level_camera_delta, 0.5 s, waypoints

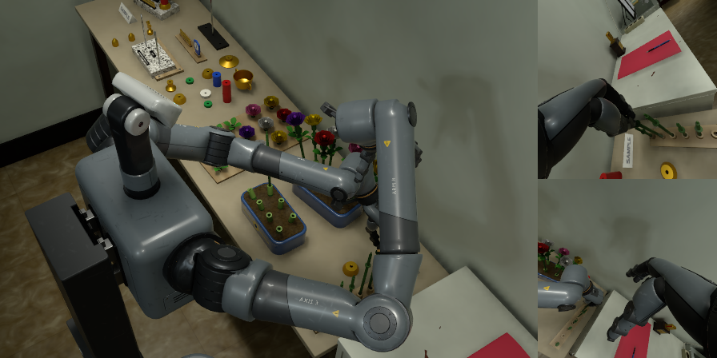R 242 967 877, 0 100 0, 83 0 56, 96, tips 17 -13 122, 29 106 124, 6 107 125, -18 107 121. L 296 1328 933, 1 100 -2, -81 2 58, 0, tips 17 -38 124, 24 -51 124, 6 -52 125, -13 -41 60. Base. Camera 2333, 1 76 65, 100 -1 0

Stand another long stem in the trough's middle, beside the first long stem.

R500500500 L467430555500500500500t501492497i500505498m500504498r500499496
